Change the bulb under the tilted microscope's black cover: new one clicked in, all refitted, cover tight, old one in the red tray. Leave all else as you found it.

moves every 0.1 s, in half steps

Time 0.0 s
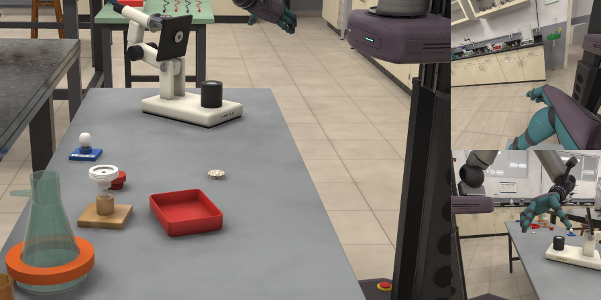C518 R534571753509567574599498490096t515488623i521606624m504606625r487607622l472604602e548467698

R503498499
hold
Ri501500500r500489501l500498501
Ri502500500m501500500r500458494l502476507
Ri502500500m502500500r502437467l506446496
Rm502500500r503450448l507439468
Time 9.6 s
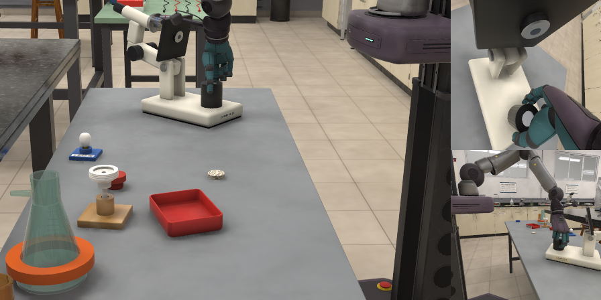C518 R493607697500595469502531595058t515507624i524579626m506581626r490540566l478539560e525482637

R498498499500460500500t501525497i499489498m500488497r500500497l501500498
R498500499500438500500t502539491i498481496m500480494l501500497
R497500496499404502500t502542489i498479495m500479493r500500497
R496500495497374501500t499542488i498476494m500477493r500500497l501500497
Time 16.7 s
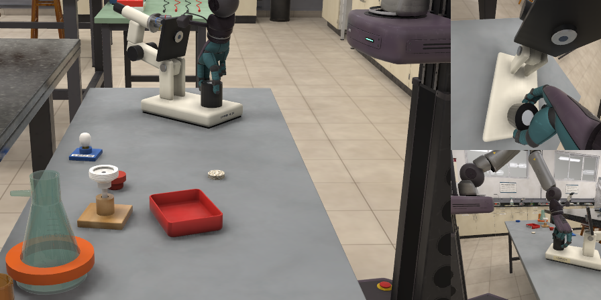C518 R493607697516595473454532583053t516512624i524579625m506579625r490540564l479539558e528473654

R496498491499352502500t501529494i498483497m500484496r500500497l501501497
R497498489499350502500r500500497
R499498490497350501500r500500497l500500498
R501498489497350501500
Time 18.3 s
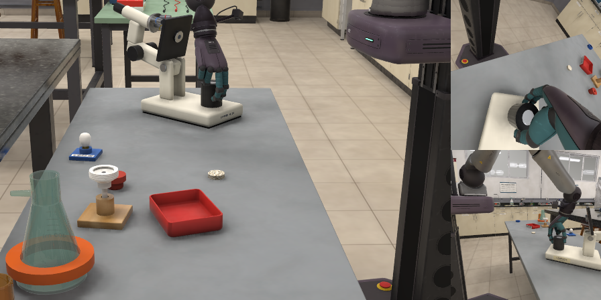C518 R494607696483595525551530419052t515513624i524579625m506580625r490542556l478542551e550493722

R504498505502434501500e488510496
hold
hold
hold
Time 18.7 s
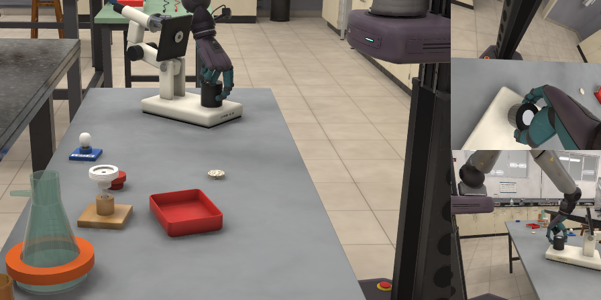C518 R494607696477595519572530437052t515513624i524579625m506580625r490542556l478542551e549495722

hold
hold
R502498501502502501500t502514498i499492499m500491498
R502498501502504501500t499500500i500499500m500499500
R502498501502506501500t500498500i500502500m500502500
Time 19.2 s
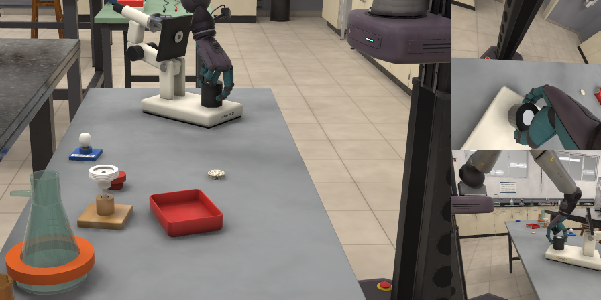C518 R494607696477595519572530437055t514511624i524580625m506581625r490542556l478542551e549495722

R502498501502510501500t500496500i500504500m500504500
R501498498502528501500t501493500i500508500m500508500r500499502l500499501
R499498497502552501500i500507500m501508500r500497503l500500503
R498498495502586501500t501497500i500504500m501505500r500499506l500499503
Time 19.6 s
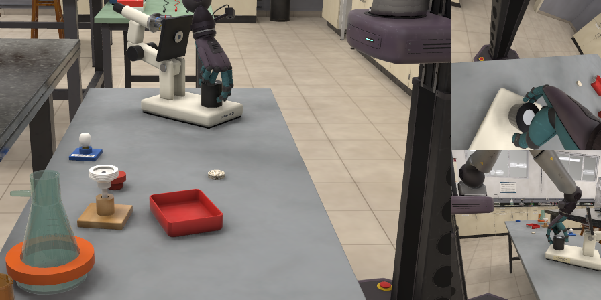C518 R494606696481595524560531426069t515505624i524588625m506589625r490540559l478541553e549494722

R497498494502616501500m501500500r500499504l501498505
R496498495500636500500t500501500m500499500r500500503l501498504
R493498496499644502500r500500502l500500503e522462496
R492498498499648502500r500500502l500500502e517454486
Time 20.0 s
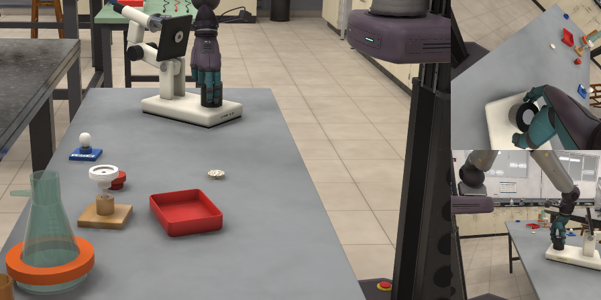C518 R494607696501595531498531405068t515505624i524588625m506589625r490540563l478540558e552489722

R494498499499648502500r500500502
R493498501500650500500r500500502
R495498502500650500500r500500502l501500501
R495498504500650500500
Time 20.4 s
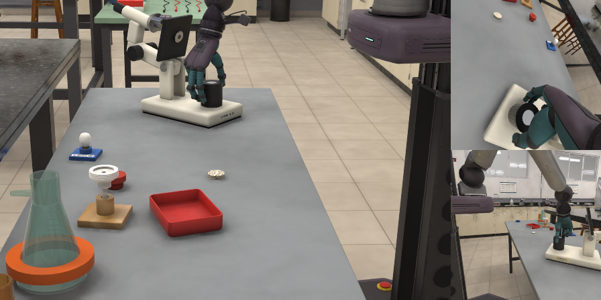C518 R493607696524595521430532436068t515505624i524588625m506589625r490540565l479539559e551480715

R496498507499650502500
R497496510501650503500
R499496511502650501500
R499496511502648501500
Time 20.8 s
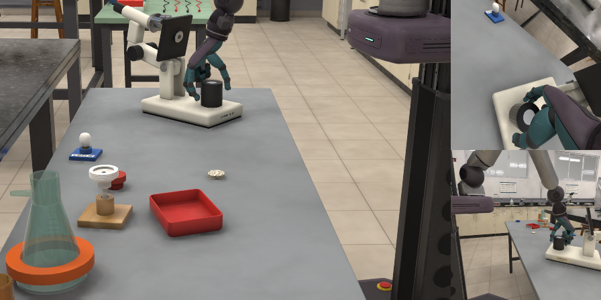C518 R493607696532595497406532507068t515505624i524588625m506589625r490540566l479539559e543471697

R501496512504648502500
R503496511504648500500
R504494509504650500500
R505494507503650499500
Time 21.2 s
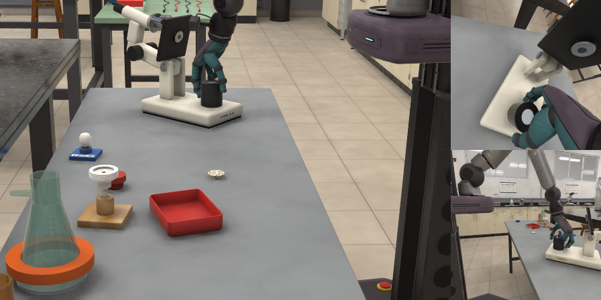C518 R494607697520595475440532573068t515505624i524588625m506589625r490540566l479539559e532470667

R504494505502646501500
R504494502504626502500
R503496499502600501500
R503498499503564499500
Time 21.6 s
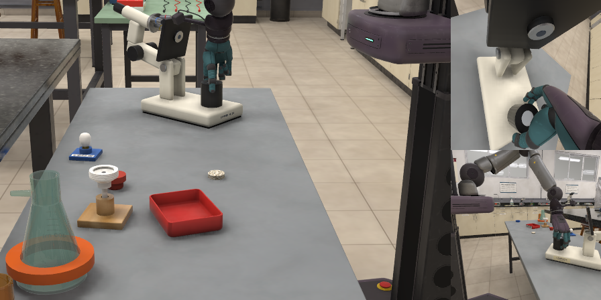C518 R493606697500595469497531595068t515505624i524588625m506589625r490540566l479539559e526479641

hold
hold
R504500502500504500500
R503500499
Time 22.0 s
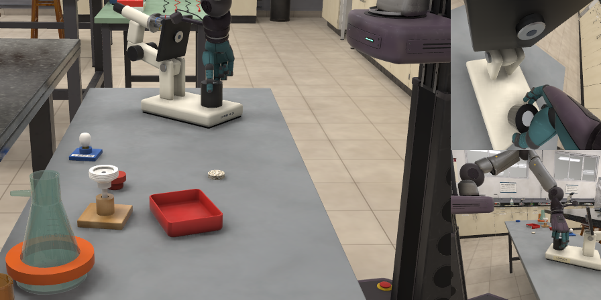C518 R493606697498595469507531595068t515505624i524588625m506589625r490540566l479539559e526483636

hold
Rt500506500i500495500m500495500
hold
R502500501500498500500t500506500i500495500m500495500
R502500501500496500500t500500501i500495500m500495500
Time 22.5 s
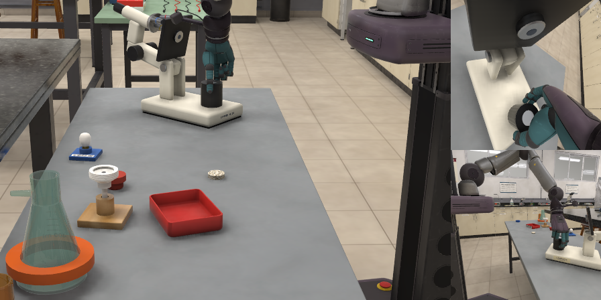C518 R493606697498595469507531595060t515509624i524583625m506584625r490540566l479539559e526482636

R502498501500492500500t500499500i500495500m500495500
R502498501500474500500i500495500m500495500
R500498500500450500500i500499500m500499500
R496500498498414499500t500511500i500495500m500496499r500500499l500500499
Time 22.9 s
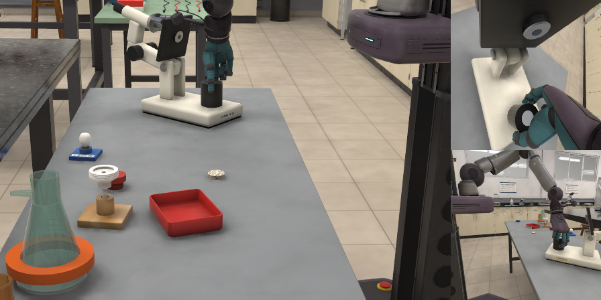C518 R493606697501595469496531595057t515508624i524580626m506580626r490540566l479539559e526480639

R495500497498386499500t501523498i499490499m500491498r500500497l500500497
R494500494498366499500t501530495i499485497m500487496
R494498494499356502500t501527495r500500497
R494498490499350502500t501528494i498483497m500484496r500500497l501501498
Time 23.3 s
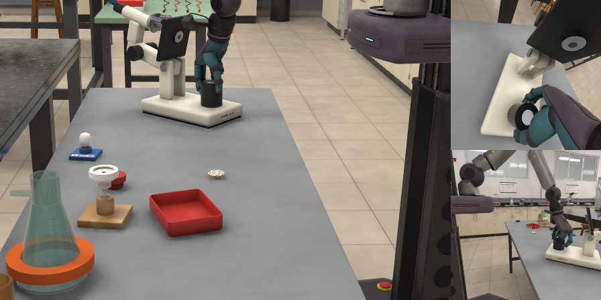C518 R493607697521595477439531573053t516512624i524580625m506580625r490540563l479539557e530471661

R496496491496350503500t501528495l501501498
R499496490497350501500r500500497l500501498
R501496489497350501500
R503496490497350501500r500501497l500500498
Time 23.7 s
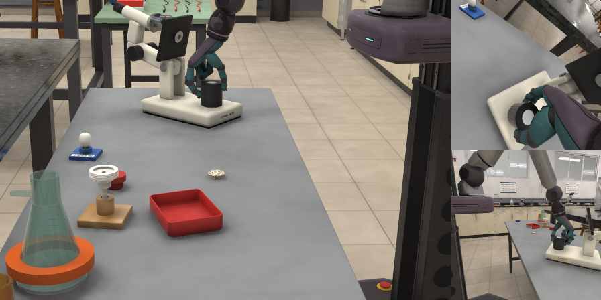C518 R493607696531595499405531506052t514513624i524580625m506580625r490540559l479541554e541469692

R505496491497350501500
R507496492498350499500m500483496l500501498
R508496493498350499500
R510496494500352500500r500501499
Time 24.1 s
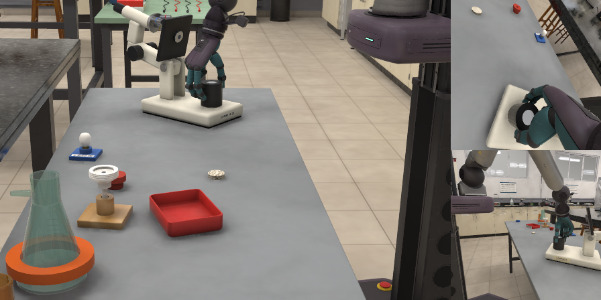C518 R493607696522595521430531435052t514513624i524580625m505580625r490541557l478541552e551479714

R511496497500352500500
R510496499501352498500
R512496499501350498500t503527495r499501499l500500499
R512496502501350498500
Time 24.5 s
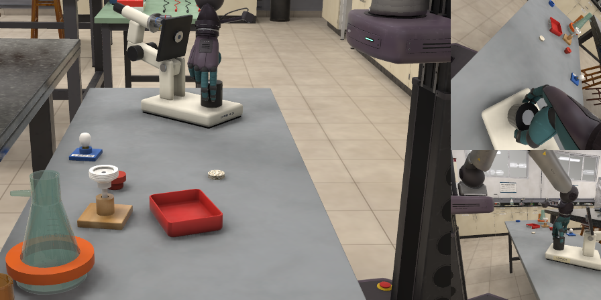C518 R493606696500595530498530405052t514513624i523580625m505580625r490542557l478542551e553490723

R512496504503354499500
R509496505502374501500
R509496505502398501500
R505496503502434501500
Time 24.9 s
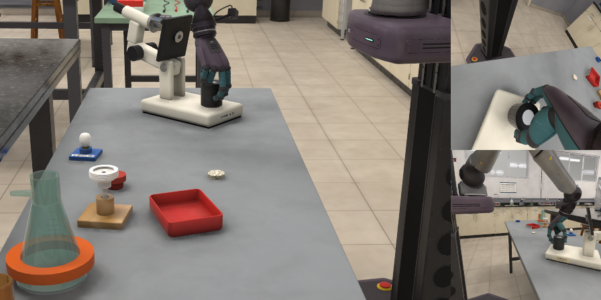C518 R494606696480595523561530427052t514513624i523580625m505580625r490542556l478542551e550494723

hold
hold
hold
hold
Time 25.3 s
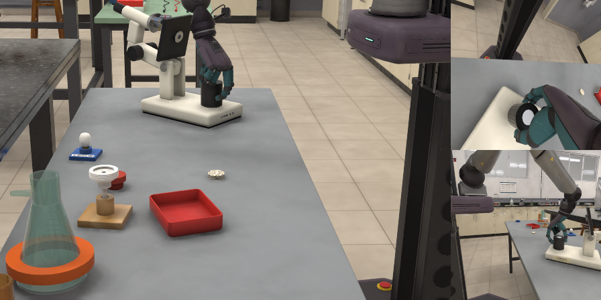C518 R494606696477595519572530437052t514513624i523580625m505580625r490542556l478542551e549495722

hold
R503498499500500500500
hold
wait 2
R503498499500500500500
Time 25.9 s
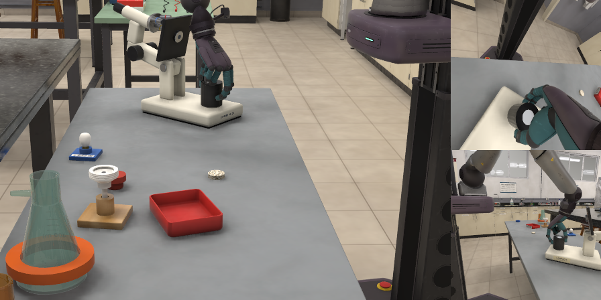C518 R494606696478596518573529438052t514513624i523579625m505579625r490542556l478542551e549495722

hold
hold
hold
R503498499504504502500t502520497i499488498m501489497r500501500
R504496502505506503500t500506500i500497500m500497500r500501500
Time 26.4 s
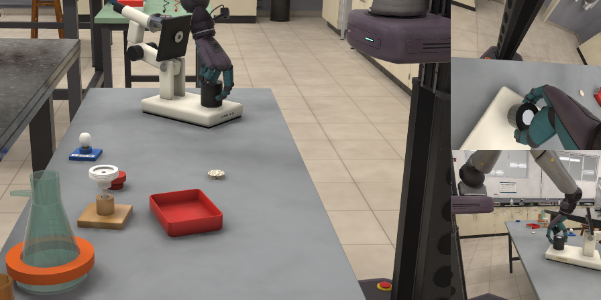C518 R494606696478596518573529438052t514513624i523579625m506579625r490542556l478542551e549495722

R504496502505506503500t500499500i500501500m500501500r500499500
R504496502504510502500t500497500i500503500m500504500r500499500
R500498500501528503500t501495500i500505500m500505500
R499498497501552503500t501493500i500508500m501508500r500499502l500499501
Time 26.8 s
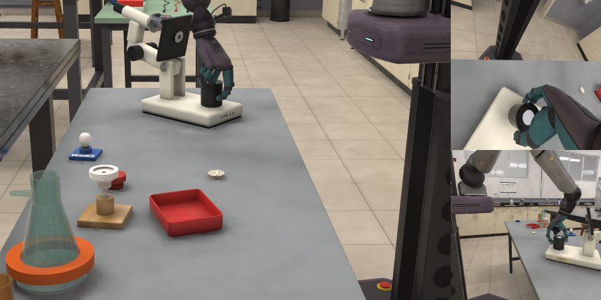C518 R494606696478595521569531434059t514509624i524583625m505583625r490542556l478542551e549494722

R498498495500586500500t501495500i500505500m501506500r500499506l501498505
R497498494500614500500t501498500m501503500r500499505l501499504
R496498495500634500500t500501500l500499503
R493498496500644500500t500501500m500499500r500500502l501498503
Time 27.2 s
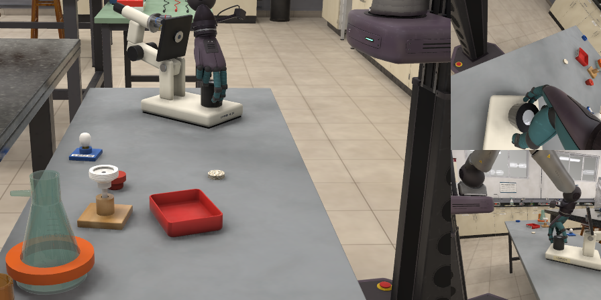C518 R494606696492595530526531408069t515505624i524588625m506589625r490541561l478540555e551491722

R492498498500648500500r500500502
R492498498499650502500r500500502l501499502
R493498501499650502500r500500502l500500501
R495498504499650502500r500500502l500501501
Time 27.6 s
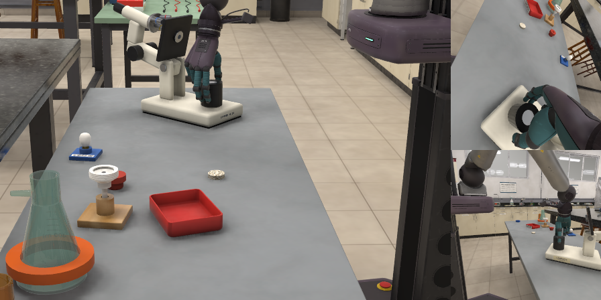C518 R493606696516595527452531418068t515505624i524588625m506588625r490540564l479538558e552482718

R494498506500648500500r500500502
R496498507500650500500l500501501
R496498507502650501500
R499496511502650501500
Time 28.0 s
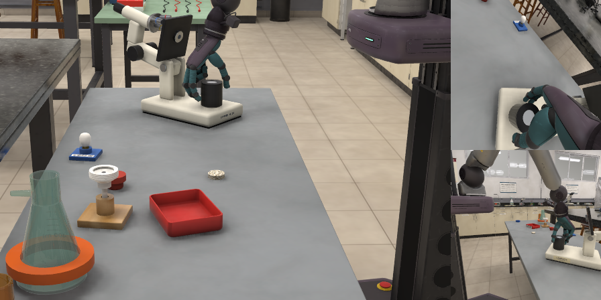C518 R493607696531595506408532478068t515505624i524588625m506588625r490540566l478539559e545472702

R501496512504648502500
R501494512504648502500
R503496511504650502500
R504494509502650501500
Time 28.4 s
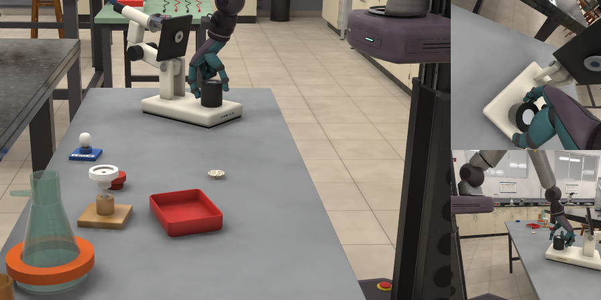C518 R493607696528595485416532543068t515505624i524588625m506588625r490540566l478539559e534469675

R505496507503650499500
R504494505503644499500
R504494502503626499500
R503494499502600501500
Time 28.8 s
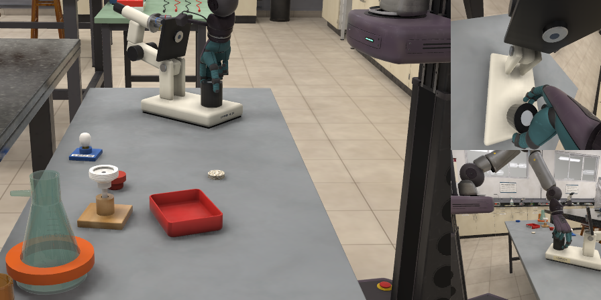C518 R493606697507595469480532593068t515505624i524588625m506588625r490540566l478539559e527477645

R503498499502564501500
hold
R503500499501514498500
hold
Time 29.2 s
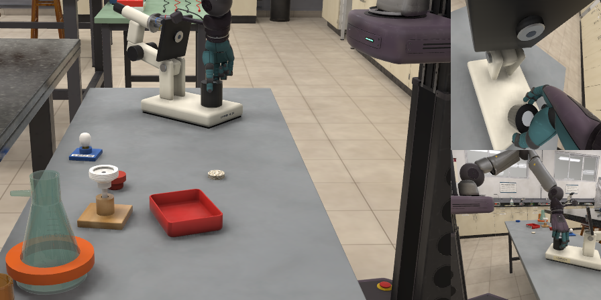C518 R493606697497595469506531595068t515505624i524588625m506588625r490540566l478539559e526482636

hold
hold
Rt500506500i500494500m500495500
R502500501500498500500
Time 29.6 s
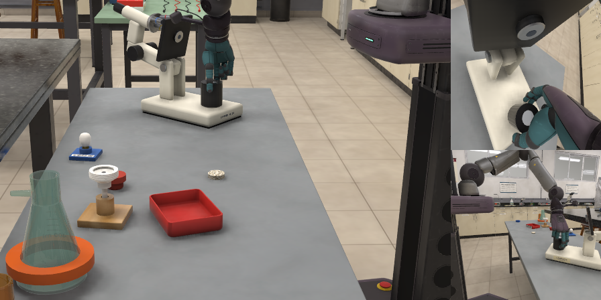C518 R493606697498595469507531595066t515506624i524587625m506587625r490540566l478539559e526483635

R502500501500496500500t500506500i500495500m500495500
R502500501500492500500t500501500i500495500m500495500
R501500503500474500500i500495500m500495500
R499500502500450500500i500495500m500495500
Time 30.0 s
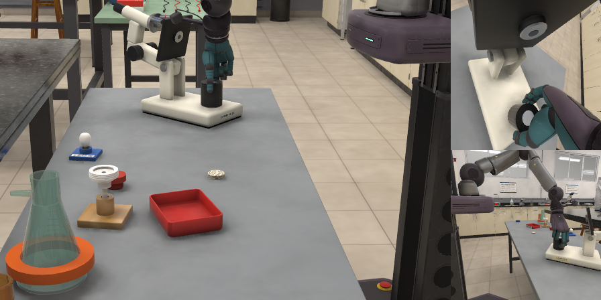C518 R493606697500595469503531595057t515509624i524580625m506581626r490540566l478539559e526482636

R498500499499414502500t500507500i500498500m500498499
R497500496497384501500t500519498i499494499m500494498r500500498l501500498
R495498493497364501500t501530495i499488498m500489497r500500497
R495498493499356502500t501530495i499486498m500487497l501500497
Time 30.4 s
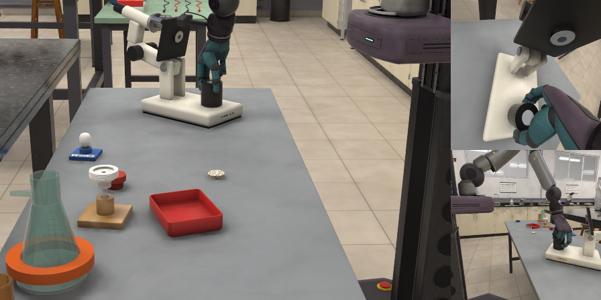C518 R493606697516595473454532583053t516512624i524580625m506580625r490540564l479539558e529473654

R495496493499352502500t500530495i499483498m500485497r500500497
R496496491499350502500r500500497l501500498
R499498490497350501500l500500498
R501498489497350501500r500500497l500500498
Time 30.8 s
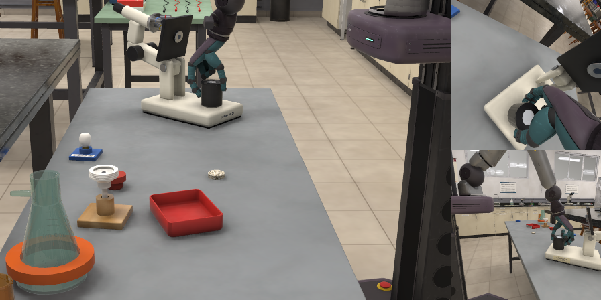C518 R493606696530595493408531525052t514513624i525580625m506580625r490540561l479539555e538468684

R503498490497350501500
R505498491497350501500t503529494r500501497l500501498
R507496492498350499500
R507496495498350499500
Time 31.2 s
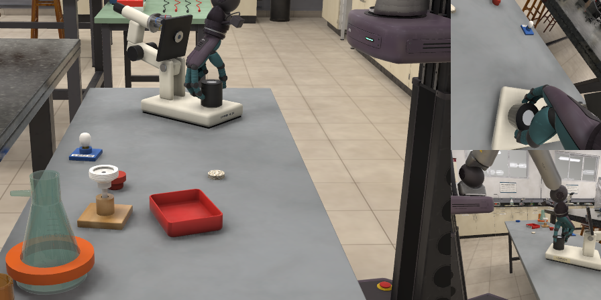C518 R493606696526595516418531451052t513513624i524579625m506580625r490541558l479540553e549475709

R509498496500350500500t505529494r500501498l500501499
R511498497500350500500
R512498499500350500500
R512498499501352498500r499502499l500501499
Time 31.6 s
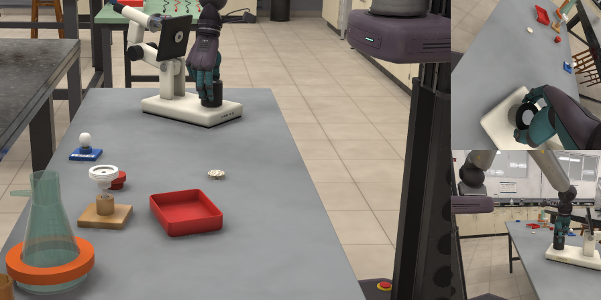C518 R493606696506595530479530407052t516513624i525580625m506580625r490542556l478541551e553487721

R512498502501352498500
R512498504503354499500e478538504
R509498505502372501500
R509498505502398501500
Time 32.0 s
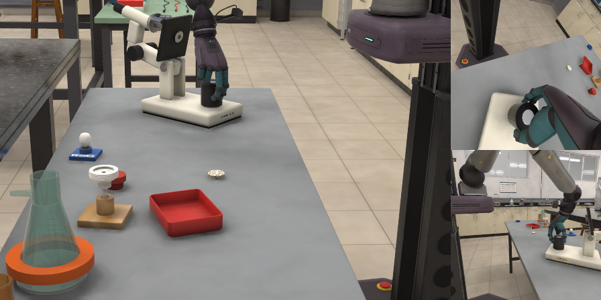C518 R494606696483595525551530419052t516513624i525580625m506580625r490543556l478542551e551493723

R505498503503436499500
R504498502503466499500
R504498502
hold
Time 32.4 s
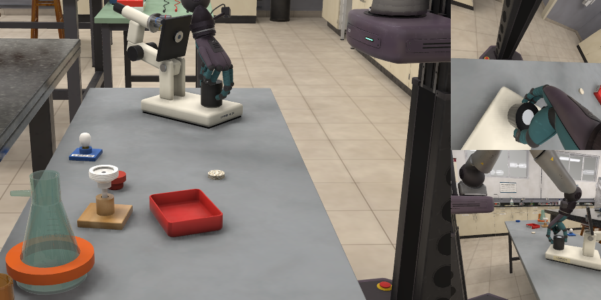C518 R494606696478595520572530437052t516513624i525580625m506580625r490543556l478542551e549495722

hold
hold
R503498499500500500500
hold
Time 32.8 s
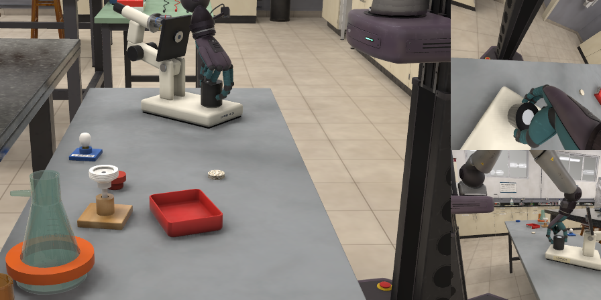C518 R494606696478596519573529438052t516513624i525580625m506580625r490543556l478542551e549495722

hold
hold
R503498499502504501500t501524496i498485498m500487497
R504498502503506504500t500510499i499494499m500494499
Rt500499500i500501500m500501500
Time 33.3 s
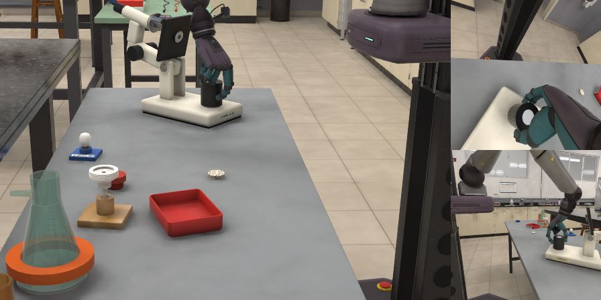C518 R494606696478596519572530437053t515512624i524580625m506580625r490543556l478542551e549495722

R504498502503510504500t500498500i500503500m500503500
R502498501502528501500t501496500i500505500m500505500
R499498497502552501500t501493500i500508500m500508500r500498504l500499503
R498498495500586500500i500505500m500508500
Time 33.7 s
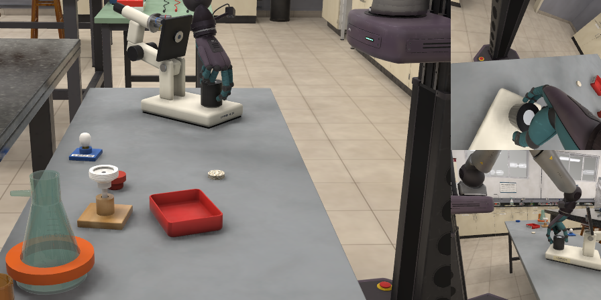C518 R494606697481595524560531426066t515506624i524588626m506587625r490542558l478541552e550494722

R495498493500616500500t500497500m500503500r500498507l501498506
R494498494500636500500r500500504l501499503
R493498496500644500500t500501500m500498500r500500504l500500503
R492498498500648500500i499500500l500500502e516452484
